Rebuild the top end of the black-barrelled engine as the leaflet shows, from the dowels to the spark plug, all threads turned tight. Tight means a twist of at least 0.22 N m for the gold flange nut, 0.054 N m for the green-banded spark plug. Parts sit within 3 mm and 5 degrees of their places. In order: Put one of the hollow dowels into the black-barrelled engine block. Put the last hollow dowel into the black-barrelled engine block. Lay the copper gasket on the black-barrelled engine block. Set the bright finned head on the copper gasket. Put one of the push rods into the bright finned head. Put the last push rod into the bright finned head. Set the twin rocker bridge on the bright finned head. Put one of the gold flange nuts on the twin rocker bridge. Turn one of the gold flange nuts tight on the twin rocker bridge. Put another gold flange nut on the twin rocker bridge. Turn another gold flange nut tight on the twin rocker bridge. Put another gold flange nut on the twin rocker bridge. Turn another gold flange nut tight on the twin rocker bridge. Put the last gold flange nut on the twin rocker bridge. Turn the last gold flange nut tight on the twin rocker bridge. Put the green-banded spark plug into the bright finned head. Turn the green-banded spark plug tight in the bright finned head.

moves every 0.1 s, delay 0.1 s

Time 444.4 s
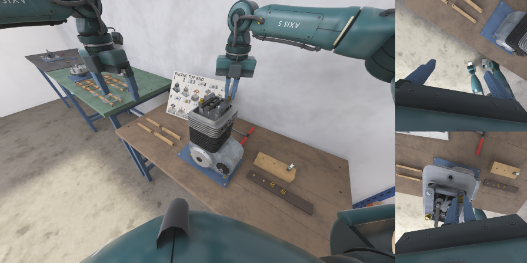C543 R528559358499600499595501470011e583511307 L438550347500600500594500465110e400501282 E493543

R500500502500558499500e497490497
R500500501500559499500
R500500501500559499500
R501500501500559499500
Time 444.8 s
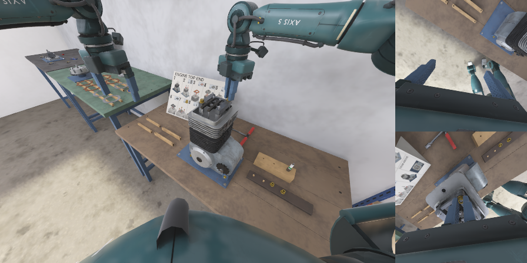C543 R528560358499600499536500407011e582508306 L438551347500600500594500465110e400501282 E493543

R501500501500559500500
R501500501500555500500e496490496
R501500501500535499500
R500500500500481500500
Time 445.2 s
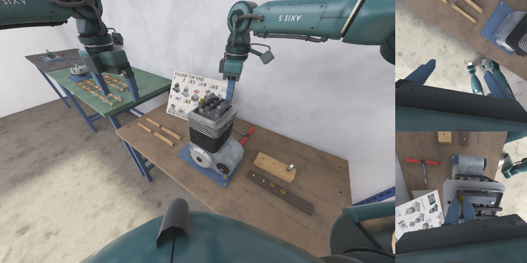C543 R528560358498600499458499409012e581504305 L438551347500600500594500465110e400501282 E493543

hold
hold
R500500500500499500500
hold
R500500500500499500511
